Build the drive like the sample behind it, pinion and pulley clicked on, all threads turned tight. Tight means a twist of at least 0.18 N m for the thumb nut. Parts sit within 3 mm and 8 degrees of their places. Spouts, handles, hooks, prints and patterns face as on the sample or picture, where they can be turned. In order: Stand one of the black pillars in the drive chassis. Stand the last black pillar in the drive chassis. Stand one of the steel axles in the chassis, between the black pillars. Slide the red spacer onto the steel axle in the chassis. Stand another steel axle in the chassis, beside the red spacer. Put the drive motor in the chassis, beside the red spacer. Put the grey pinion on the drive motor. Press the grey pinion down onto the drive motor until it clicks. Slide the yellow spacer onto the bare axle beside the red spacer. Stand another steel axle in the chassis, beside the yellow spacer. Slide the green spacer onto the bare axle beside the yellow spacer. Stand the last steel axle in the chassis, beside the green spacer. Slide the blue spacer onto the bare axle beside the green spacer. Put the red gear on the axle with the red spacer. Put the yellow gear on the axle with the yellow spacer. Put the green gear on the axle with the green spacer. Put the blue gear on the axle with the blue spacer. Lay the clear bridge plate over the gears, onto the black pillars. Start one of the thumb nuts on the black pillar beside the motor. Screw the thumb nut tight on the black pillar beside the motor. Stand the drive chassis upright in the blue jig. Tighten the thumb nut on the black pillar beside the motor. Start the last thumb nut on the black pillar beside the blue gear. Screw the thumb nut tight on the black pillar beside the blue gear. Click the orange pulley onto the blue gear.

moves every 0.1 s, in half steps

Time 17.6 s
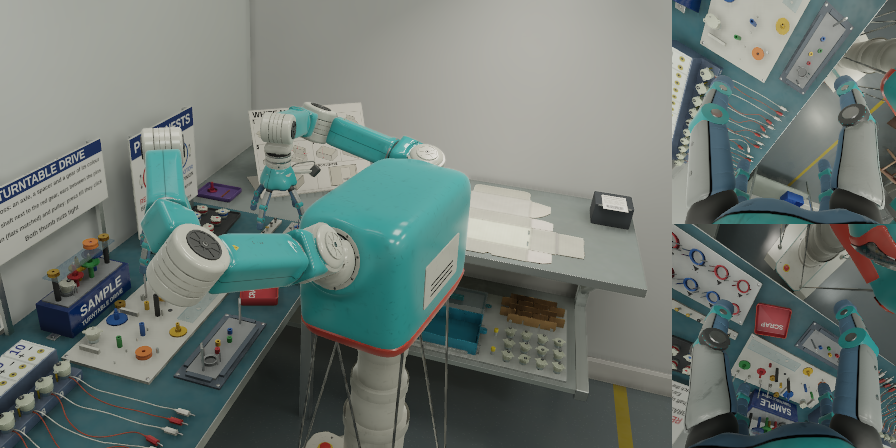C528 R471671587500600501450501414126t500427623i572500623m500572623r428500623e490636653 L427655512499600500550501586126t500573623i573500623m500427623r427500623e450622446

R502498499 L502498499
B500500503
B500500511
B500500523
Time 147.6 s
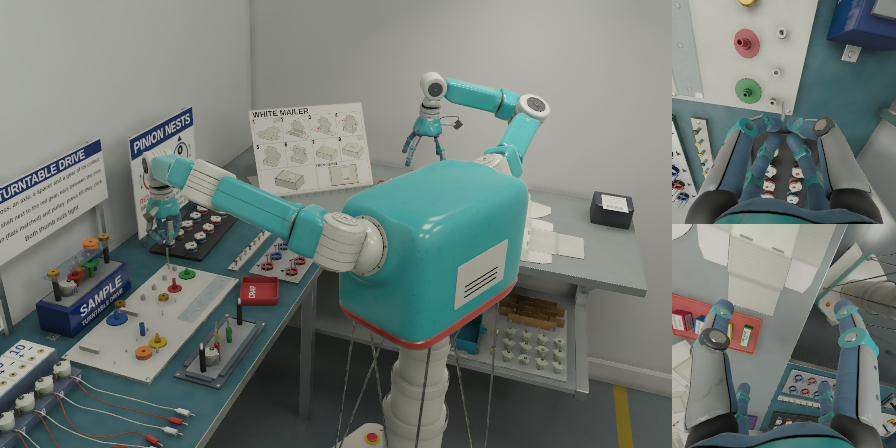C528 R571671689500600500429500430126t500427623i572500623m500572623r428500623e642634686 L395707617501600501420501440014t500514623i513500623m500486623r487500623e437641558

L502516499500498500500
L502528499
L501530497t500496500i496500500m500504500r504500500
L501526497t500495500i495500500m500505500r505500500
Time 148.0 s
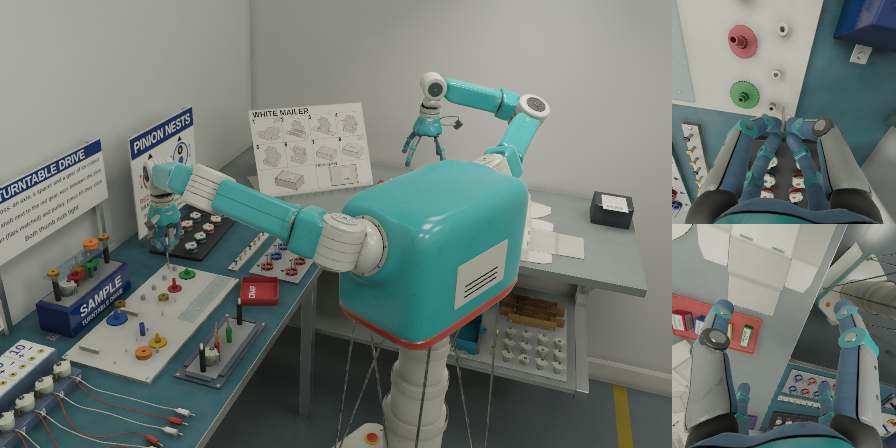C528 R571671689500600500429500430126t500427623i572500623m500572623r428500623e642634686 L395713617501600500420501440011t500512623i512500623m500488623r488500623e436644558

L502516499i495500500m500505500
L502508499t500495500i494500500m500506500r505500500
Lt500495500i494500500m500506500r505500500
Lt500495500i494500500m500506500r505500500
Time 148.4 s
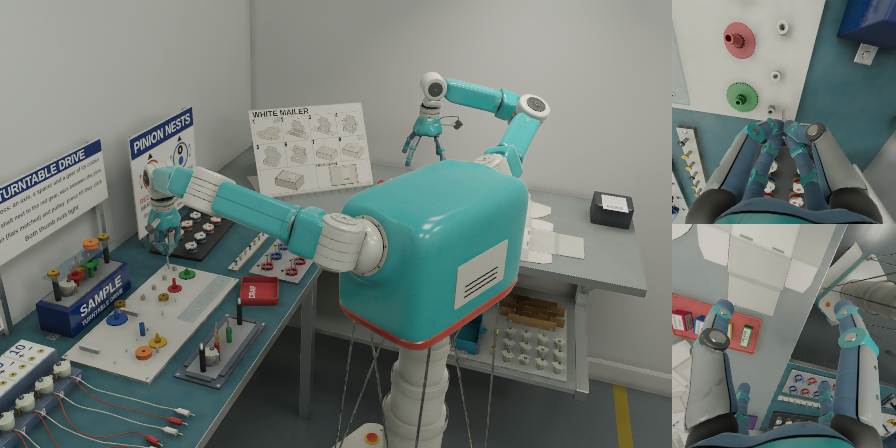C528 R571671689500600500429500430126t500427623i572500623m500572623r428500623e642634686 L396715617501600501420501440002t500507624i508500625m500492625r492500624e436646559

Lt500498498i495500497m500505497r505500497
Lt500494495i489500492m500512492r511500493
Lt500489493i483500488m500517488r516500489
L502494499t500489493i483500488m500517488r517500489
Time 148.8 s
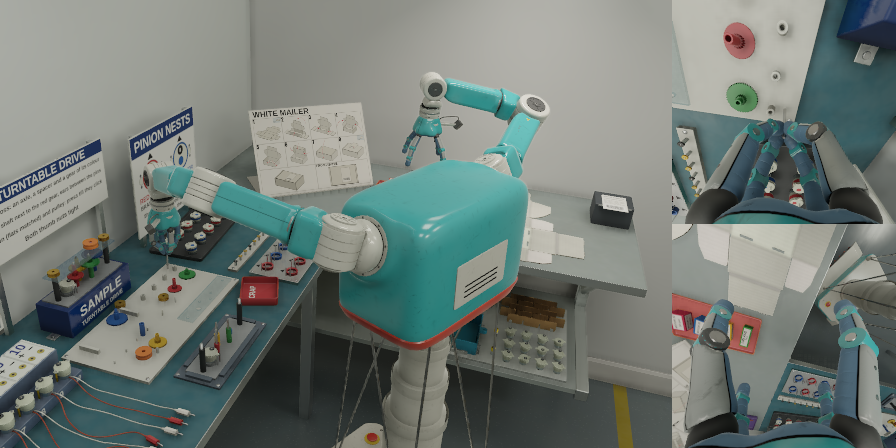C528 R571671689500600500429500430126t500427623i572500623m500572623r428500623e642634686 L396716617501600501420501440000t500507623i506500623m500494623r493500623e436646559

L502484499i484500489m500516489
L504472495r516500490
L520466472i484500490m500516490
L539466447e481432426
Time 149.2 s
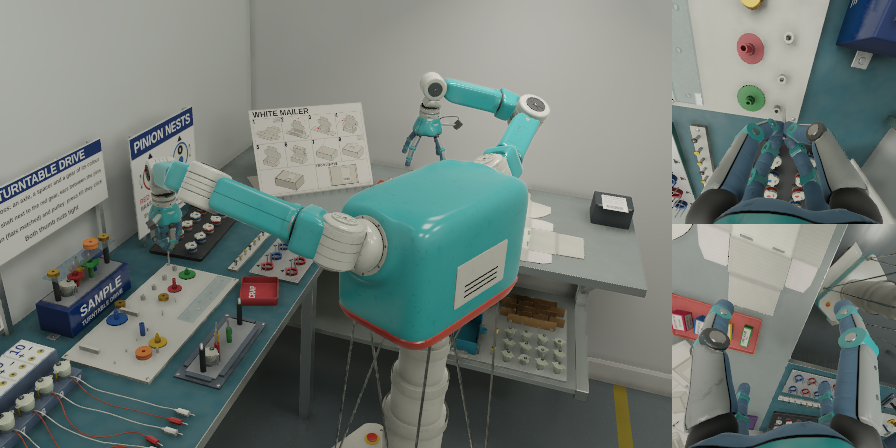C528 R571671689500600500429500430126t500427623i572500623m500572623r428500623e642634686 L398710613500600500420501440000t500506622i506500623m500493623r493500623e435641555

L553476425e484426406
L563488415e488440401
L568496412
L568498412
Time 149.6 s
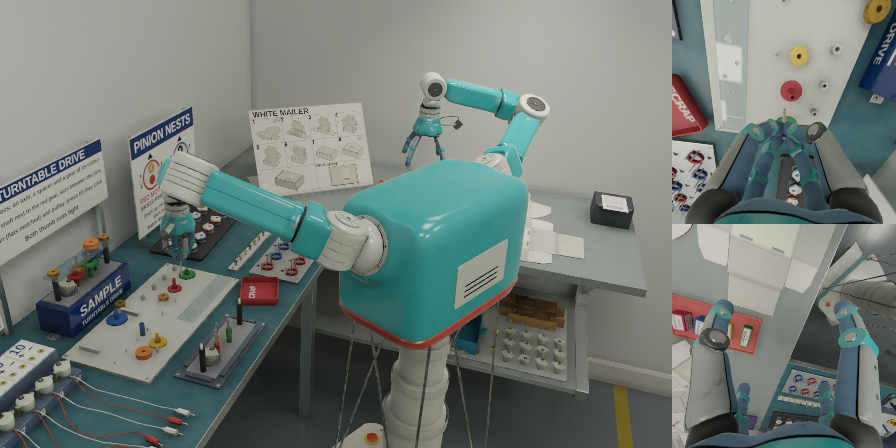C528 R571671689500600500429500430126t500427623i572500623m500572623r428500623e642634686 L411708595500600501420500440000t500506622i506500623m500493623r493500623e432627534

L568496412
L568496412
L568496412
L566496413
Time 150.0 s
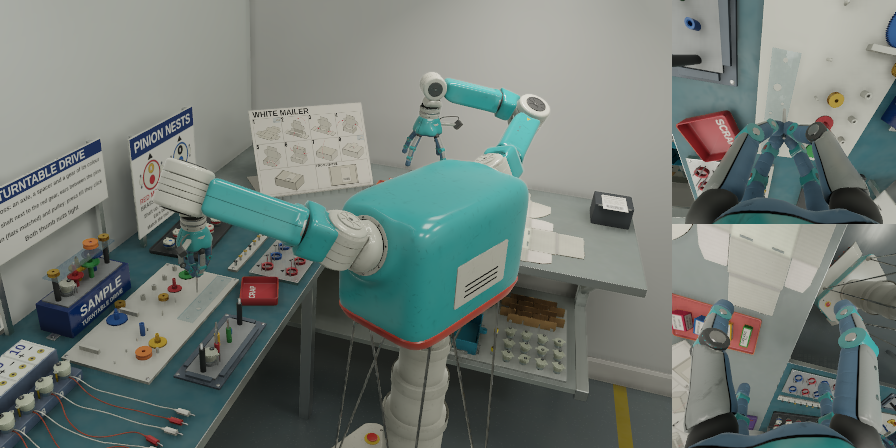C528 R571671689500600500429500430126t500427623i572500623m500572623r428500623e642634686 L424708577499600501420500440000t500506622i506500623m500493623r493500623e434623514

L566498413
L566498413499502498500
L565496414
L561496419
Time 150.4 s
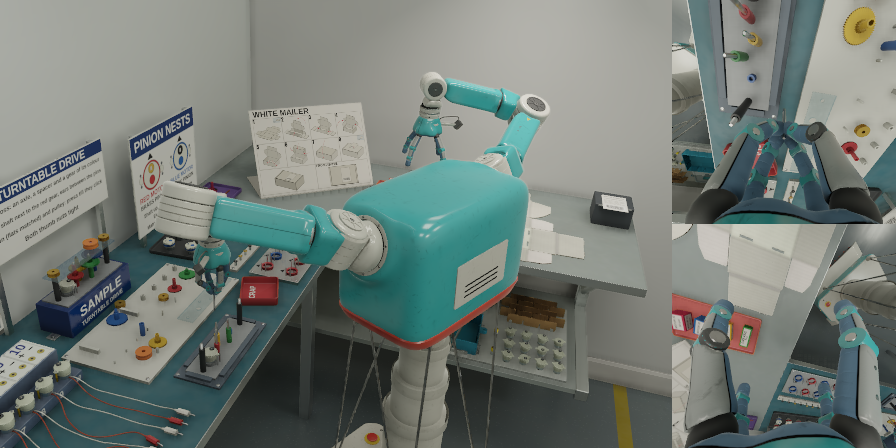C528 R571671689500600500429500430126t500427623i572500623m500572623r428500623e642634686 L438708558499600500420500440000t500506622i506500623m500493623r493500623e439624494

L553500432
L543502446
L527504465
L514506481
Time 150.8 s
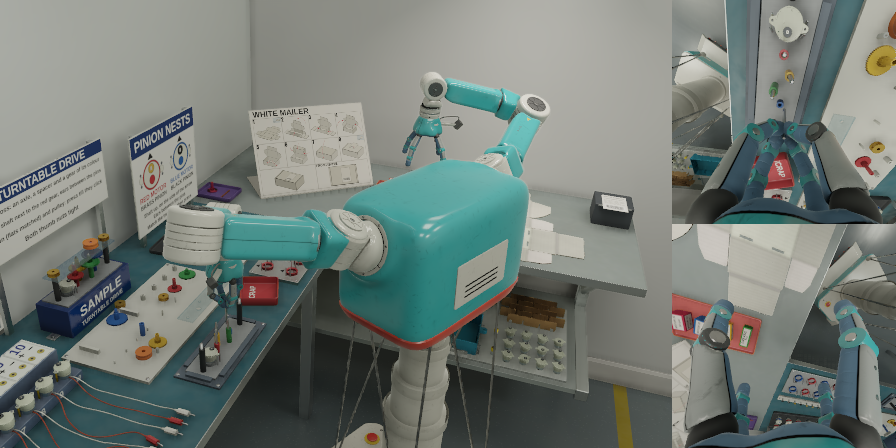C528 R571671689500600500429500430126t500427623i572500623m500572623r428500623e642634686 L445709548499600500420499440000t500506622i506500623m500493623r493500623e445628480

L504504492
L503502498
L502500499
hold
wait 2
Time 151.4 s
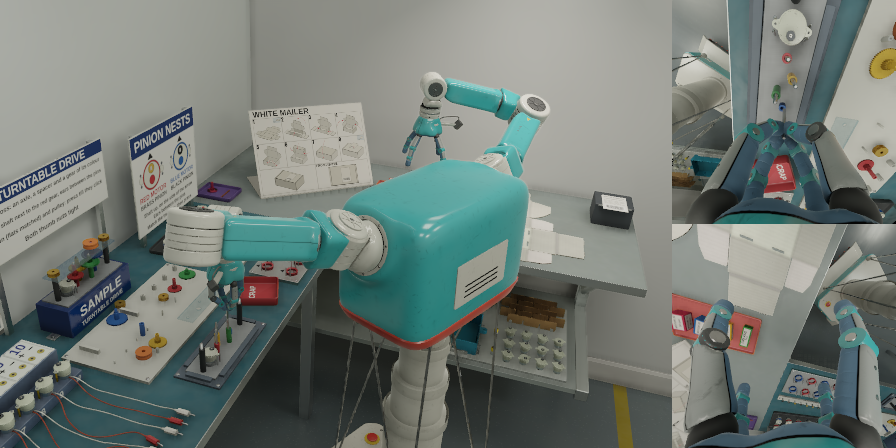C528 R571671689500600500429500430126t500427623i572500623m500572623r428500623e642634686 L446710547499600500420499440000t500506622i506500623m500493623r493500623e445629480

hold
L502502499502500499500
L503506501503500498500
L504508499503500498500
L503510498503500498500r517501489
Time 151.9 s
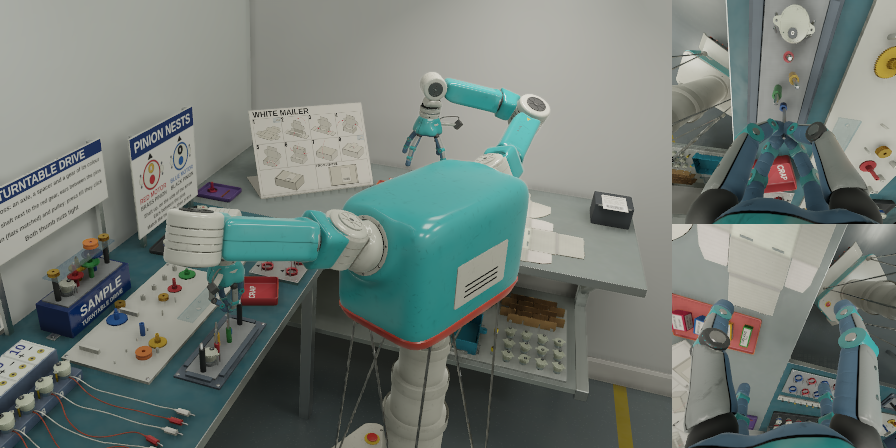C528 R571671689500600500429500430126t500427623i572500623m500572623r428500623e642634686 L446711547501600501420501440000t500506622i506500623m500493623r493500623e445629480

L502512499
L500512500
L500512500
L502510499
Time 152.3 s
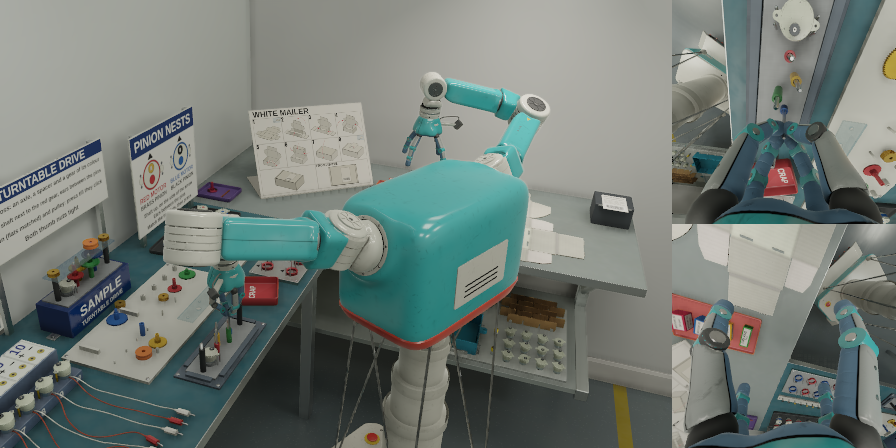C528 R571671689500600500429500430126t500427623i572500623m500572623r428500623e642634686 L446714548501600502420503440000t500506622i506500623m500493623r493500623e445629480

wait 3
Lt500492496i488501493m500512493r513501492
Lt500497499i496500498m500504498r504500498
Lt500501500i501500500m500499500r499500500
Lt500502500i502500500m500498500r498500500
Lt500503500i503500500m500497500r497500500
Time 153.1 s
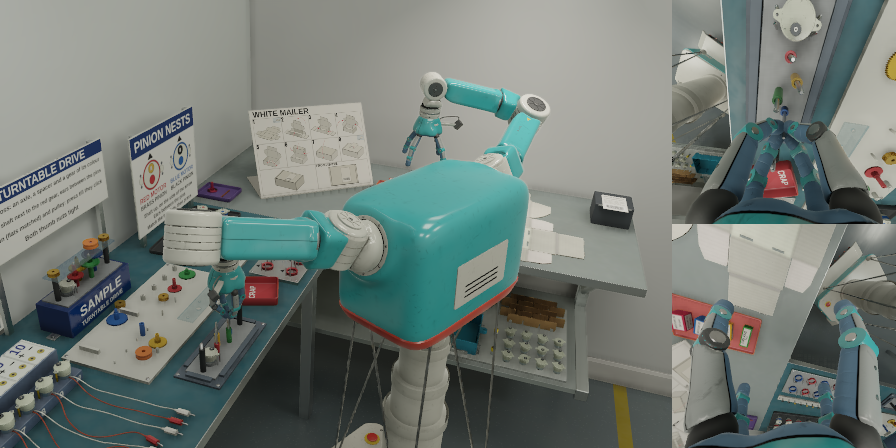C528 R571671689500600500429500430126t500427623i572500623m500572623r428500623e642634686 L446715547501600502420503440003t500508623i508500623m500492624r492500623e444630481

Lt500504500i504500500m500496500r496500500
Lt500505500i505500500m500495500r495500500
hold
Lt500502500
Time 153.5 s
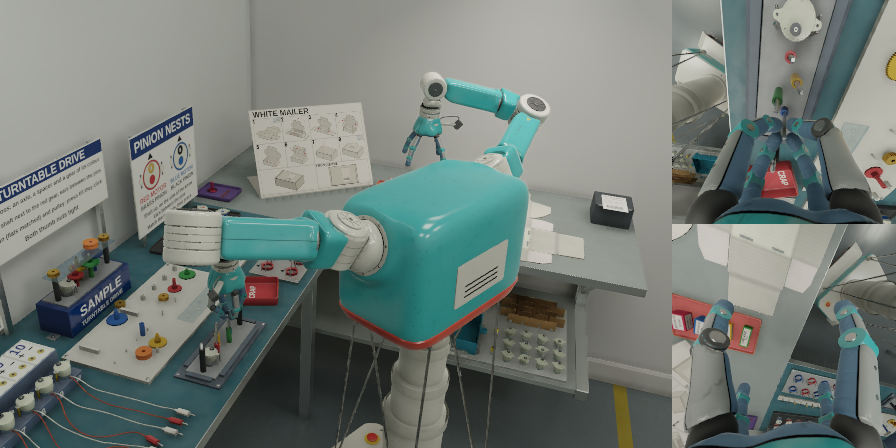C528 R571671689500600500429500430126t500427623i572500623m500572623r428500623e642634686 L446715547501600502420503440012t500513623i512500623m500487623r487500623e444630481

Lm500499500
hold
hold
hold
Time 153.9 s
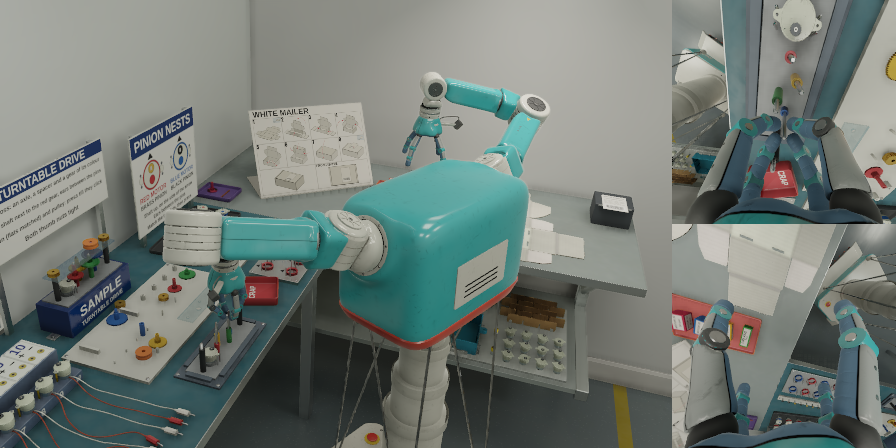C528 R571671689500600500429500430126t500427623i572500623m500572623r428500623e642634686 L446715547501600502420503440014t500514623i514500623m500486623r486500623e444630481

L500488500
L499474498t500504500i504500500m500496500r496500500
L491456497
L477446499
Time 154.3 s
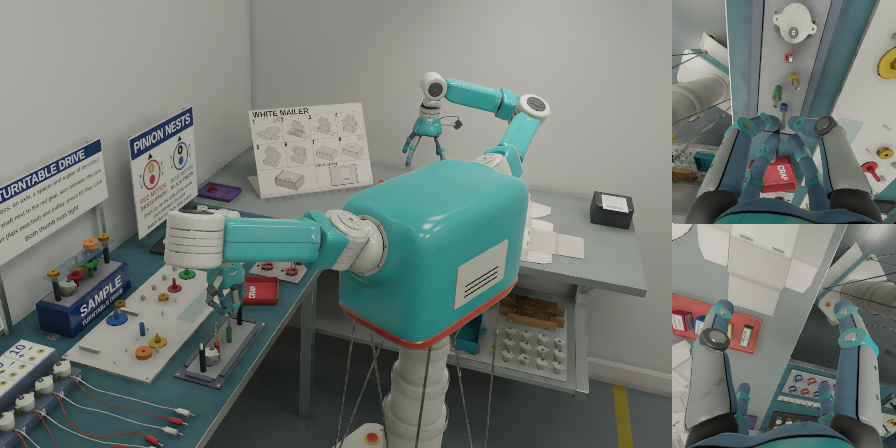C528 R571671689500600500429500430126t500427623i572500623m500572623r428500623e642634686 L445710547501600502420503440019t500516623i516500623m500484623r484500623e446630478

L447464497
L418488493498500501500
L402508492
L403514494498500501500
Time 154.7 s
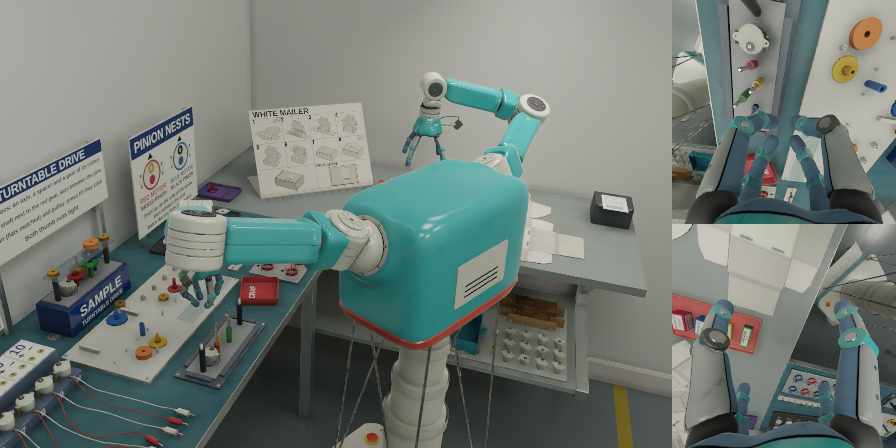C528 R571671689500600500429500430126t500427623i572500623m500572623r428500623e642634686 L430706546501600502420502440022t500517623i517500623m500483623r482500623e446629478

L405518493
L405518493497498502500
L408516493
L415514493499500503500
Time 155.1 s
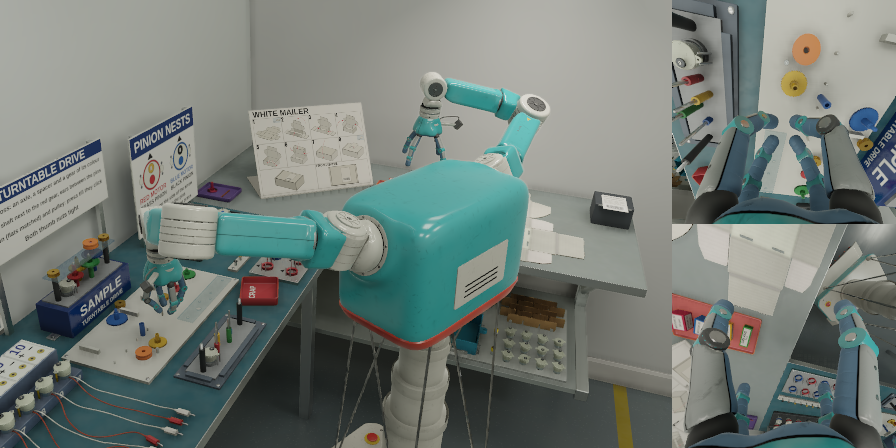C528 R571671689500600500429500430126t500427623i572500623m500572623r428500623e642634686 L410710545501600500420501440022t500517623i517500623m500483623r482500623e441629486

L429514493
L448514495
L469512497498500501500
L484508499
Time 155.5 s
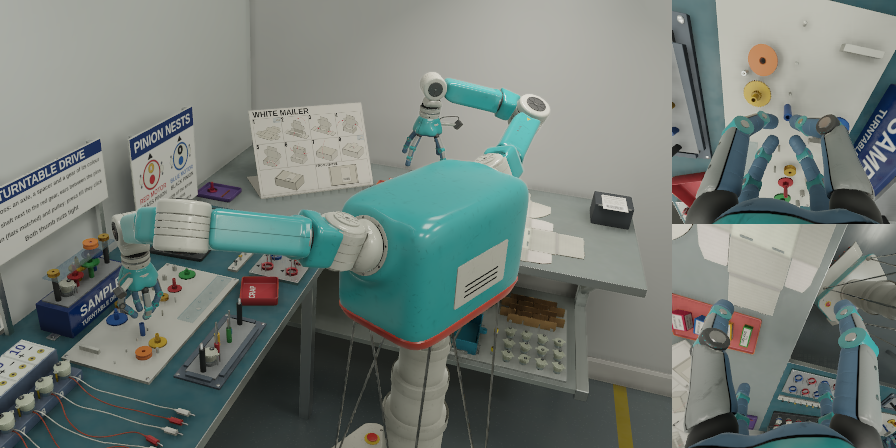C528 R571671689500600500429500430126t500427623i572500623m500572623r428500623e642634686 L398714545501600500420501440022t500517623i517500623m500483623r482500623e438630492

L496504498
L499502498
hold
hold
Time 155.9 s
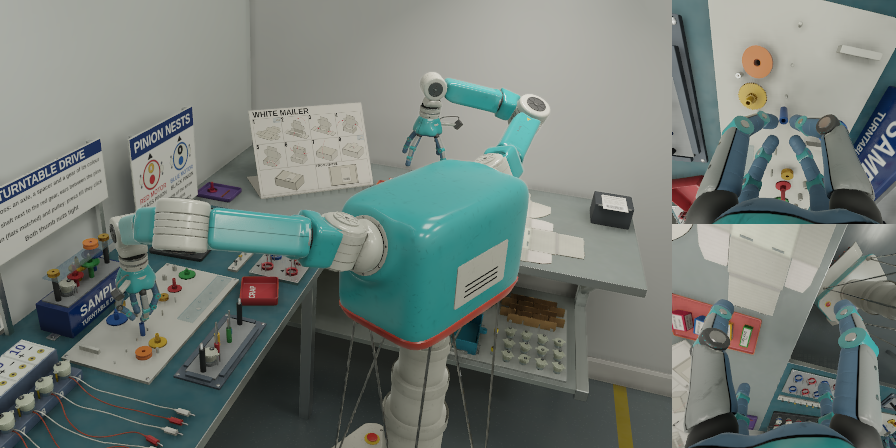C528 R571671689500600500429500430126t500427623i572500623m500572623r428500623e642634686 L397715545500600500420500440022t500517623i517500623m500483623r482500623e437631492

hold
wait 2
L502504499
L502514499
L502524499
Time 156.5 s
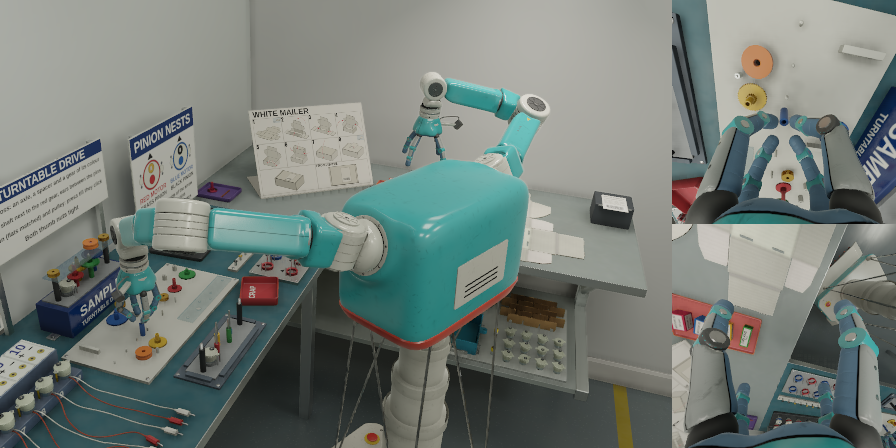C528 R571671689500600500429500430126t500427623i572500623m500572623r428500623e642634686 L397717545500600500420500440022t500517623i517500623m500483623r482500623e437631493

L501528497t500496500i495500500m500505500r504500500
L501522497t500495500r505500500
L502514499t500495500i494500500m500506500r505500500
Lt500495500i495500500m500505500r506500500
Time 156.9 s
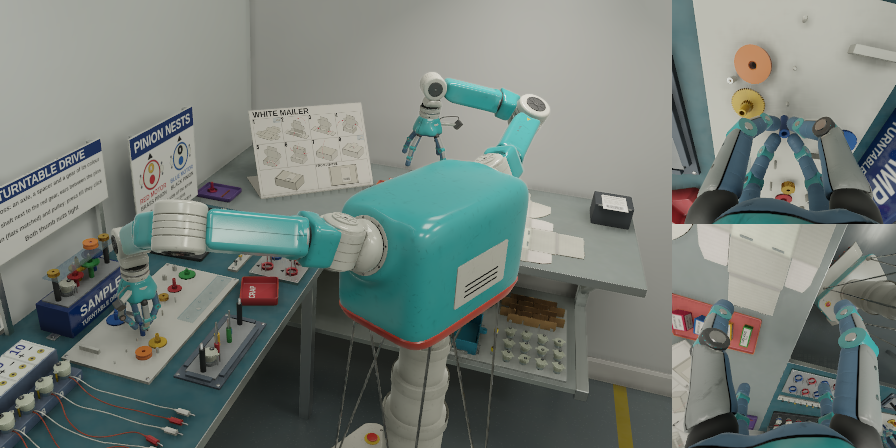C528 R571671689500600500429500430126t500427623i572500623m500572623r428500623e642634686 L397722544500600500420500440013t500513623i513500624m500487624r486500623e436633494

L500500500t500497498i494500497m500506497r506500497
Lt500498500i498500500m500503500r503500500
Lt500496498i493500496m500508496r507500496
Lt500491496i486500493m500514493r514500493
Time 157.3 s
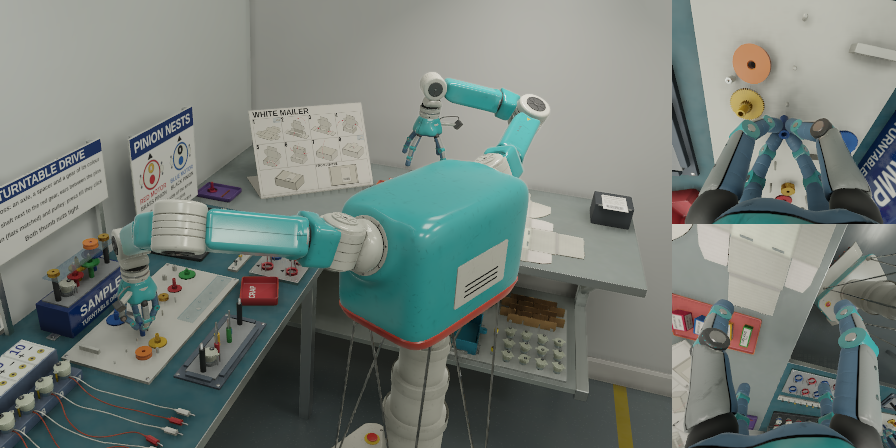C528 R571671689500600500429500430126t500427623i572500623m500572623r428500623e642634686 L397722545500600500420500440009t500511623i511500623m500489624r489500623e436633494

Lt500487492i480500488m500520487r519500488
L502494499m500519488
L503484501i482500489
L510474500
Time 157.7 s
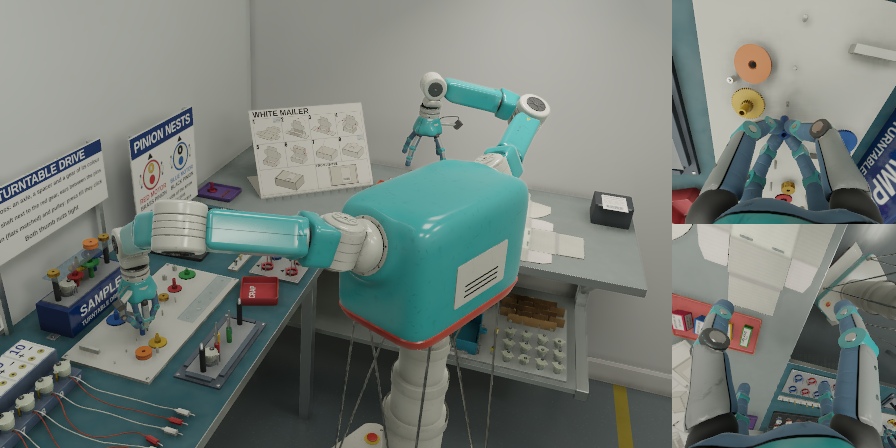C528 R571671689500600500429500430126t500427623i572500623m500572623r428500623e642634686 L397721545500600500420500440006t500510622i509500622m500491623r490500622e436633494

L536464502
L567458505
L588456508
L599458510
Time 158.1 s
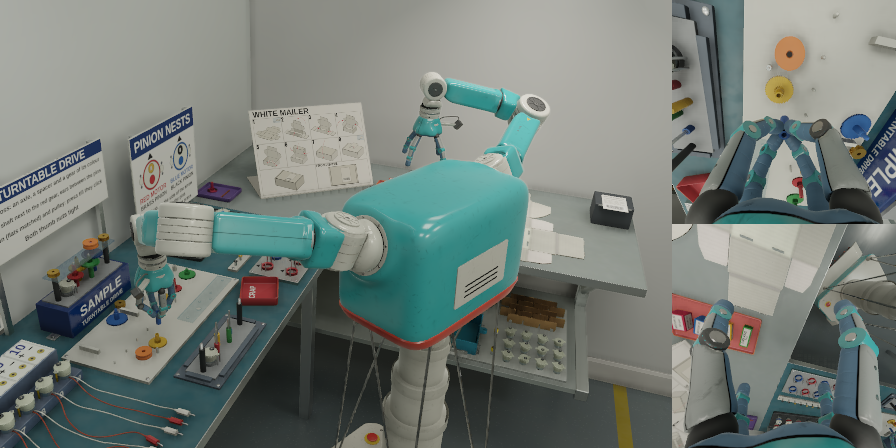C528 R571671689500600500429500430126t500427623i572500623m500572623r428500623e642634686 L409713545500600500420500440006t500510622i509500622m500491623r490500622e440630486

L603462509
L603462509
L601462508
L595464507
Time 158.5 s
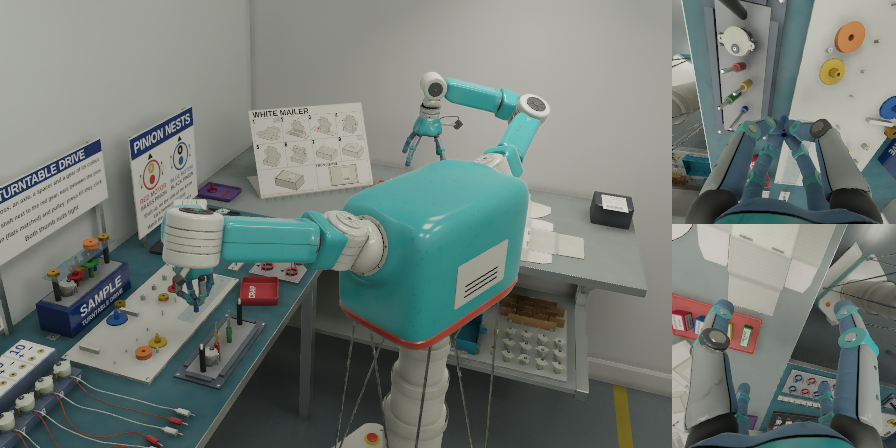C528 R571671689500600500429500430126t500427623i572500623m500572623r428500623e642634686 L431705547499600500420499440006t500510622i509500622m500491623r490500622e445629479

L582472507
L567480505
L544492504
L523498501502500499500
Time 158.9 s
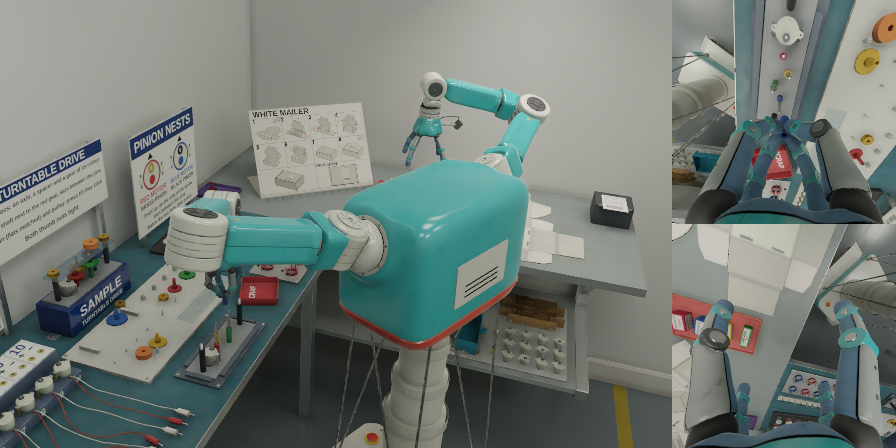C528 R571671689500600500429500430126t500427623i572500623m500572623r428500623e642634686 L445701548499600500420499440006t500510622i509500622m500491623r490500622e446629478

L510502500
hold
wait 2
L502498499
hold
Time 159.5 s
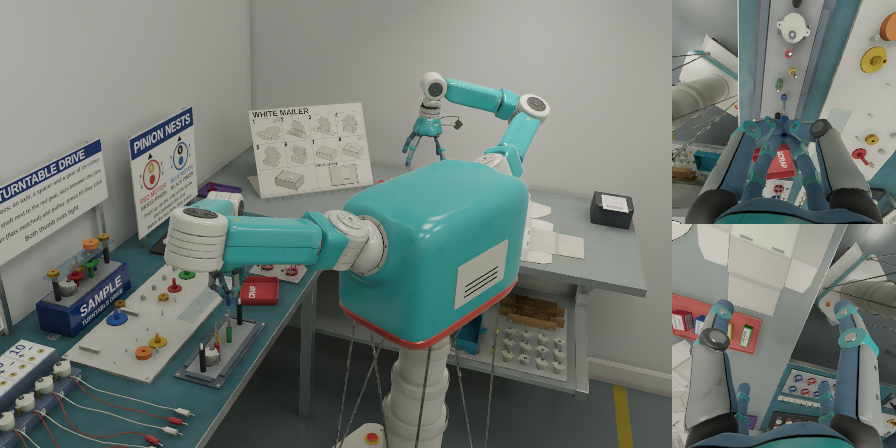C528 R571671689500600500429500430126t500427623i572500623m500572623r428500623e642634686 L446702548500600500420500440006t500510622i509500622m500491623r490500622e447629478

hold
hold
L501504497
L501512494501500497500
L501514494
